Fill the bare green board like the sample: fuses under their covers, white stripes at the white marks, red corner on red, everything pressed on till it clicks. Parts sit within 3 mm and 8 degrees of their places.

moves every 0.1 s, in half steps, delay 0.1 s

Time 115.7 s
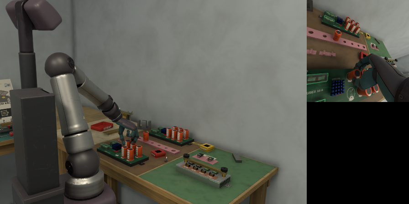C513 R473628584500600500597500523021t515526624i524563626m506562625r490543556l478542551e417528506

R501518497t504530490i497482494m500490496
R501522497t504532487i496481493m500489495
R501526497i496481493
R500528496t503531488m500487494
Ri497481493
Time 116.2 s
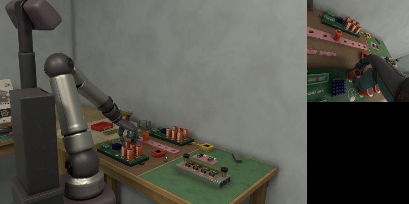C513 R473629585500600500597500523021t515527624i524563626m506562624r490543556l478542551e417529507

hold
R501520497
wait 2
R501512497t502517496i498491498m500494498
R501504497t500501500i500500501m500499500
R499500498t500498500i500502500m500502500
R499494498t500496500i500504499m500504500
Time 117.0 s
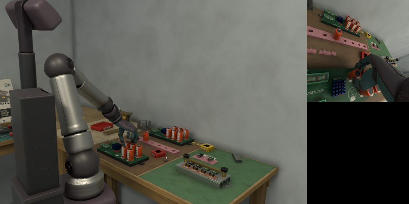C513 R473630584500600500597500523024t515524624i525564627m506562624r490543556l478542551e416529508

R499482498t500494500i500510499m500508501r500499502l500499501
R502468499t500495500i499510499m500510501r500500504l501497503
R507452510500502500500t500499500i499505500m500506501r500499504l501498505
R514442527500506500500t500499500i499503500m500505500r501497504
R528444560500512500500r500497504l500500502
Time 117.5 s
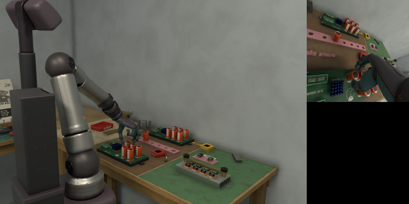C513 R473625585500600500597500522039t515519624i524574625m506573625r490542560l479539555e418528505

R541454589500518500500i500501500r500499505l500501503
R552472615500522500500
R557486628500526500500r500500502l501500502
R559496634500526500500r500500501
R561502633502526499500l500500501
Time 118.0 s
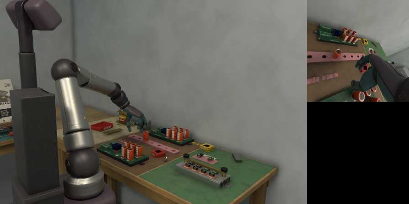C513 R481617603500600499599500510042t515518624i524575625m506575625r490540566l478540558e417535522

R555514620502524499500l500500501
R546524602503520501500
R531528569503514501500
R518526540
R507516514
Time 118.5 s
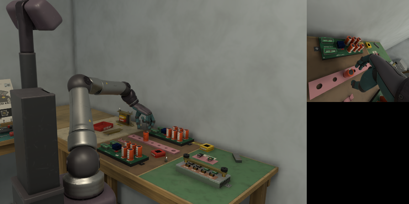C513 R492621628500600499600500493042t515518624i524575625m506575625r490540566l479539559e424553548

hold
R499502498500500500500
hold
hold
R501498497
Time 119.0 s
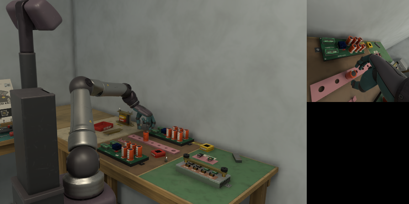C513 R492623629500600499600500493042t515518624i524575625m506575625r490540566l479539559e425555550

R503502496
R507510496502502499500
R508524494
R508536494
R504538495t500505500i500495500m501496501
R501530497
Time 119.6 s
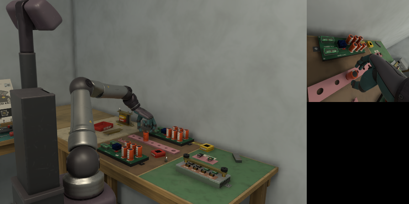C513 R494627629500600500600500492041t515519624i524575625m506575625r490540566l479539559e425556551

R501520497i500495500m500496500
Rt500504500i500495500m500494500
Ri500495500
Rt500504500i500495500m500495500
Rt500504500i500497500m500494500
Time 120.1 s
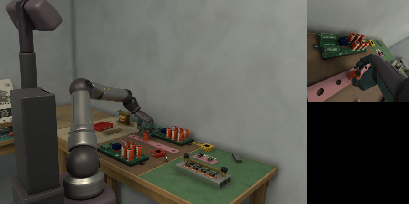C513 R494631629500600500600500492027t515525624i524566626m507567626r490540566l479539559e425557552

Rt500499500i499500500m500494500
Rt501505499i499496499m500498499
Rt502517496i499491498m499494497r500500498l500500498
R499496498t502519495i499491498r500500497l501500497
R499484498t502520494i499490497m500492496r500500497
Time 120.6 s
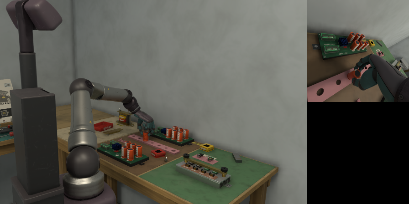C513 R494631629500600500600500492023t515526624i524565626m506564625r490540565l478539558e425557552

R501468497t502520494i498489496r500500497l501501498
R500440496t502520494m500491496r500500497l501500498
R499420494500496500500r500500497l500500498
R495408489500486500500t502521493i499488496r500500497l500500498
R491414482500474500500t502522493l500500498
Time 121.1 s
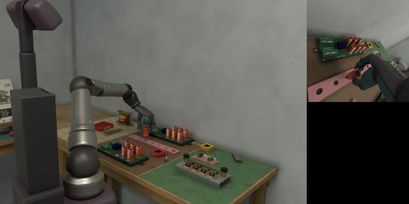C513 R494621628500600500600500493022t515527624i524565625m506564625r490540561l479540555e426555550

R482438469500452500500t502525492i498487496m499489496r500501497l500501498
R475466456500430500500t503527491i497486496m499488495l500501498
R465486441500404500500t503527490i497486495
R459496429500386500500i498485495r500501499l500501499
R455498426500380500500l500501499
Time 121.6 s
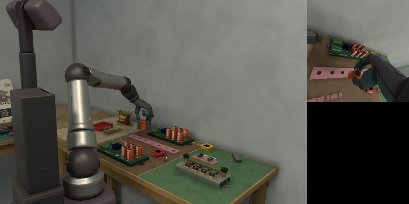C513 R489612621500600500593500536022t514528624i524565625m506564625r490541557l478541552e426540534

R458498427500384500500
R459498433502390499500r499501499
R464496438502398499500
R467494440502404499500
R468494442500406500500
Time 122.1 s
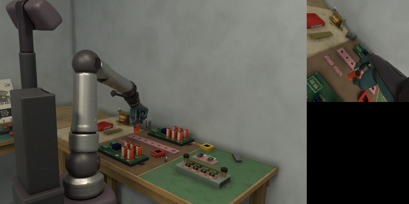C513 R481612607500600499539501592022t514528624i524564625m506564625r490542556l478542551e441525507

R466496443501404502500
R465496441501400502500
R464498438502394504500
R457496430500380504500e522502507
R454496423500368504500e524506521
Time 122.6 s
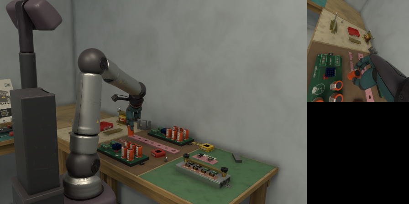C513 R474612595501600499470501595022t514528624i524564625m506564625r490542556l478542551e448524498

R452496419499362503500
R455498422499368503500
R462498430499384503500
R468504442497406504500t504526491i497484495r500501500
R478520457497432504500
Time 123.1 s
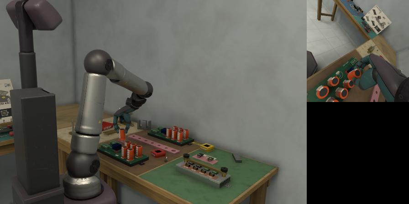C513 R465612580501600501407501536022t514528624i524564625m506564625r490542556l478542551e452525502

R485540470497454504500
R493558481
R496564488498488501500
R499556494
R498542496
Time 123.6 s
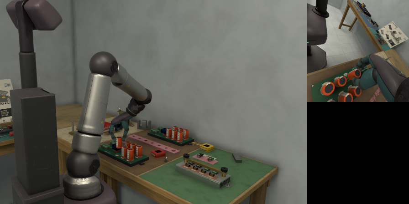C513 R462621575500600500400500510022t514528624i524564626m506564625r490543556l478542551e456527507

R499522498
hold
hold
hold
R501502497500506500500t505528490i497483494m500487494
R502504495501512502500
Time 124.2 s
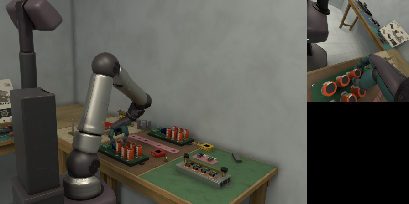C513 R462626575500600500400500509022t514528624i524564626m506564625r490543556l478542551e457528509

R502508495501512502500t505529489
R500508496
R499510498t504529489i497482493
R499512498
R501512497
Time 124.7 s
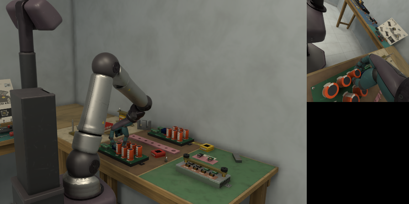C513 R462627575499600500401499515022t515527624i523564625m507563625r490543556l478542551e457528509

R500516496
R500520496
R500524496
R501526497t505530489i498484494m499488495
R501530497t504530489i498485495m499487495
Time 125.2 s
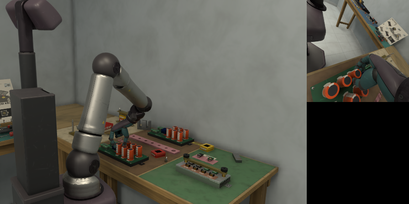C513 R462629575499600500401499515022t514527624i523563625m506563624r490543556l478542551e458528510

R501528497
R500526496499500498500
hold
hold
hold
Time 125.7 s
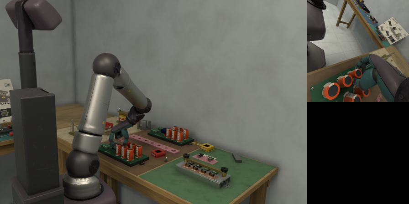C513 R462630575500600501401500515021t514527624i524563625m506563624r490543556l478542551e458528510

R501512497t502516496i499493498m500494498
R501506497t499500500i500499500m500499500
R499502498t500498500i500502500m500502500
R499494498t500496500i500504500m500504500
R499474498t501495500i500507500m500507500r500499502l500499501
R501456497t501501500i500496500m500503501r500497510l501497509
R503452496t501506500i500499500m500500501r500498509
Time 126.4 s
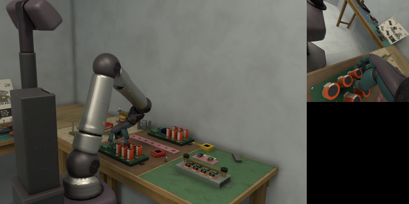C513 R462629575500600500401500515031t514522624i524568625m506567624r490542557l478542551e458528510

R503458496t501515498i499494499m500494499r500500504l501499504
R503474496t500510500i500496500m500491500r500500502l500500502
Rt500508501i500495501m500491501l500500501
Rt500500501m500497501
Rt500503500i500495500m500497500
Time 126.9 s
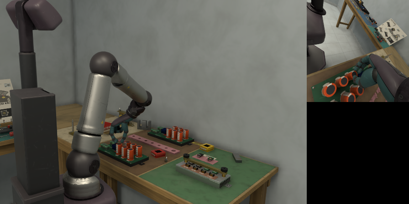C513 R462622575500600500401500515012t515534624i524562625m506560625r490540566l479539559e456527506

R501500497t500507498i499496499m500496499r500500499l500500499
Rt500502500i500498500m500498500r500501500l501500500
R501502497t501506498i499496499m500497499r500500499l501500499
Rt500497501i500501500m500501500r500500501l501500500
R499504498t500498501i500501500
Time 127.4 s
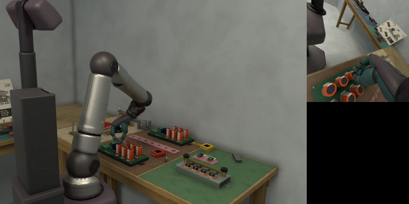C513 R463622575500600500401500515004t515538624i523557625m506556625r490540566l479539559e456527507

R498504496l500500501
R498508496
R498510496
R501514497
R499518498e499504512
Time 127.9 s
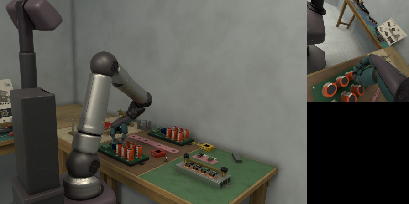C513 R463623575500600500401500515006t515536625i523557625m506557625r490540567l479539560e456527507

R499524498
R499528498t499501500i501500501
R499530498i501501501
Rt499503499
Rt498502499
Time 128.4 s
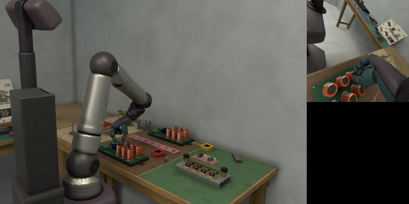C513 R462624575500600500401500515006t516535625i524556625m506557625r490540567l479539560e456527508

R501526497t498502499
Ri500501501
hold
Rt498503500
Ri501502501
R503516496t498504500
R503502496i501503500
R512476487501512502500t497503499
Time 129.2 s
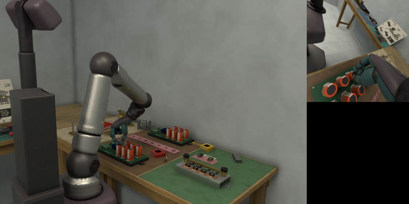C513 R463624575500600500401500515006t516536625i524557626m506557625r490540567l479539560e456527508

R527442470501530502500
R549416450501552502500t499489500i500511500m500511501
R564410431500568500500t501475501i499522500m500523501
R564432431500570500500t502467500i499529499m500530500
R553460441500560500500i500520500
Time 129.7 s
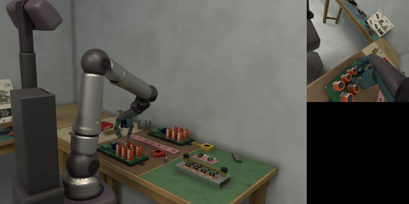C513 R471612567500600500410500543037t514522625i524575626m506574626r490540567l479539560e451524497

R536484461500540500500
R520496478t500496500
hold
hold
hold
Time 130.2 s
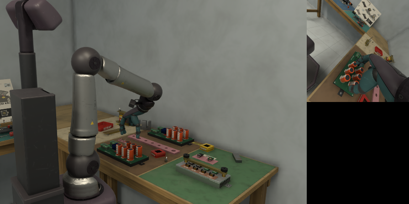C513 R477609561500600500422500562071t515504624i524590626m506590625r490540567l479539560e445522488

hold
hold
hold
hold
hold
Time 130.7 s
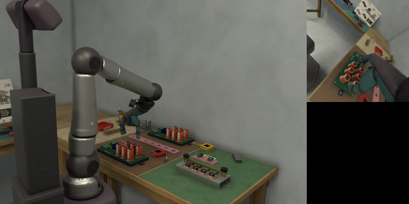C513 R477609561500600500422500562071t515504625i524590626m506590625r490540567l479539560e445522488

hold
hold
hold
hold
hold
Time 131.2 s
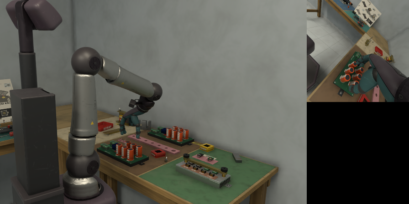C513 R477609561500600500422500562071t515504625i524590626m506590625r490540567l479539560e445522488

done
